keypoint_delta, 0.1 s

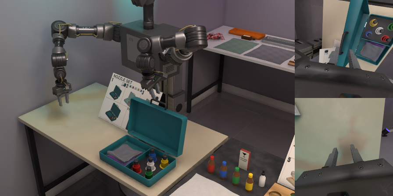R -540 1107 2029, 0 100 0, -66 0 -75, 40. L 27 874 1681, 23 94 25, -62 34 -70, 28. Base. Camera 1230, -1 47 88, 100 2 0

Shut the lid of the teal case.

R500500500 L501505502504499505498502498 B500500500
